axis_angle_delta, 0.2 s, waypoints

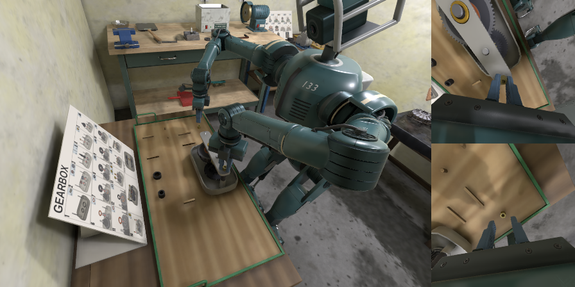R 361 -282 76, 1 0 -100, -46 -89 0, 34. L 391 90 138, 0 0 -100, -73 69 0, 13. Base. Camera 622 505 676, -31 -67 -68, -93 36 7

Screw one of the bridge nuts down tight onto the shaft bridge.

left rotation: 0.00 0.00 -1.00 29.1; gripper: 0.0
base: 0.0 0.0 0.0
